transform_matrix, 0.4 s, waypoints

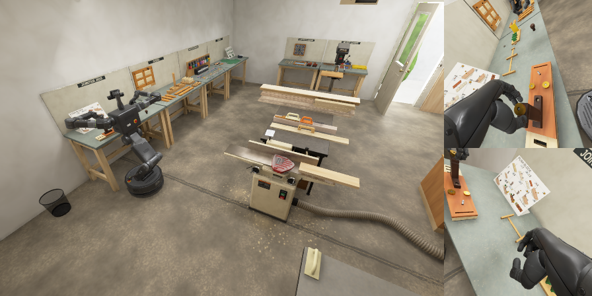R 340 -432 1065, 0 1 -100, 88 48 0, 6, tips 18 32 106, 18 62 108, 6 43 74, -10 40 66, -22 39 59. L 369 54 1019, 0 0 -100, -43 90 0, 29, tips 15 -25 124, 24 -69 126, 6 -69 125, -10 -40 65, -21 -39 58. Base. Camera -1992 1374 2289, 37 -72 -59, -89 -45 -1
right matrix: -0.477 0.879 -0.002 0.340 0.879 0.477 0.008 -0.432 0.008 0.002 -1.000 1.065; gripper: 0.006; thumb: 0.018 0.032 0.106; index: 0.018 0.062 0.108; middle: 0.006 0.043 0.074; ring: -0.010 0.040 0.066; little: -0.022 0.039 0.059
left matrix: -0.901 -0.435 0.000 0.369 -0.435 0.901 0.004 0.054 -0.001 0.003 -1.000 1.019; gripper: 0.029; thumb: 0.015 -0.025 0.124; index: 0.024 -0.069 0.126; middle: 0.006 -0.069 0.125; ring: -0.010 -0.040 0.065; little: -0.021 -0.039 0.058
base: 0.000 0.000 0.000

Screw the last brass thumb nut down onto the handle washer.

right matrix: -0.476 0.879 -0.001 0.340 0.879 0.476 0.007 -0.432 0.006 0.003 -1.000 1.066; thumb: 0.018 0.031 0.106
left matrix: -0.414 -0.910 -0.006 0.369 -0.910 0.414 0.000 0.054 0.002 0.006 -1.000 1.020; gripper: 0.030; thumb: 0.015 -0.023 0.124; index: 0.024 -0.069 0.125; little: -0.021 -0.039 0.059
